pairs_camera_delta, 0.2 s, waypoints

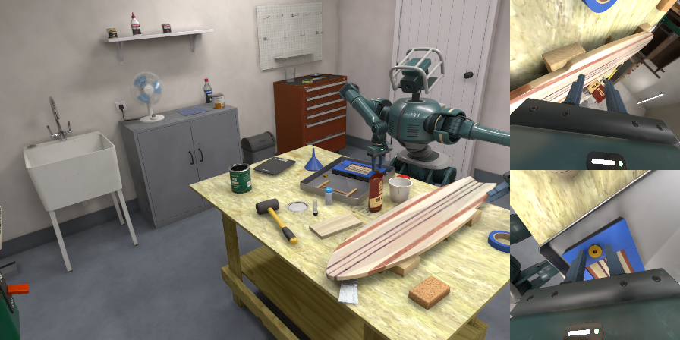R 623 -14 1754, 8 91 40, -87 26 -42, 35. L 887 97 1288, -79 55 25, -54 -46 -70, 37. Base. Camera 794, -8 -92 -39

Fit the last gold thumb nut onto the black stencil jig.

R: position x=-12 y=-20 z=-6 rotation rx=-0.1 ry=-0.9 rz=-0.4 | L: position x=-31 y=-35 z=+42 rotation rx=-1.4 ry=+3.7 rz=-4.8
